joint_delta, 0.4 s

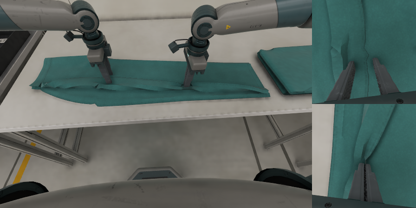R joints 102 37 -108 118 -86 76 -13, 524 -159 24, 0 0 -100, 100 3 0, 2. L joints 102 38 -110 107 96 -75 159, 586 190 19, 0 0 -100, 100 4 0, 41. Torso joints 581. Base. Head -3 57. Camera 125 -3 492, 54 -3 -84, -5 -100 0

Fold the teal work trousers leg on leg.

R499500500500499500500502 L500502499511496500509495 B500500500 E499500
